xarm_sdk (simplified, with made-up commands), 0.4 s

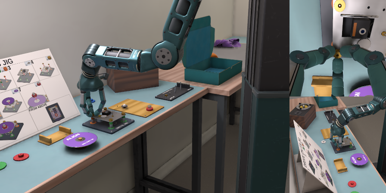R 479 -159 52, 0 0 -100, -51 86 0, 11, tips 0 -14 153, 11 6 153, -13 7 153. Base. Camera 177 1090 543, 8 -94 -32, -100 -7 -3
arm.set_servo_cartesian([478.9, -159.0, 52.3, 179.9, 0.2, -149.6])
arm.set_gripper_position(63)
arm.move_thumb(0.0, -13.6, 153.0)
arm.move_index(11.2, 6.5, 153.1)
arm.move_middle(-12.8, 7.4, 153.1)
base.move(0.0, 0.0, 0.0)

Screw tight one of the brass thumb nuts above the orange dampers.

arm.set_servo_cartesian([479.9, -159.2, 51.6, 179.8, 0.0, -202.6])
arm.set_gripper_position(0)
arm.move_thumb(0.0, -8.2, 149.9)
arm.move_index(4.2, 2.5, 148.4)
arm.move_middle(-4.9, 2.9, 149.0)
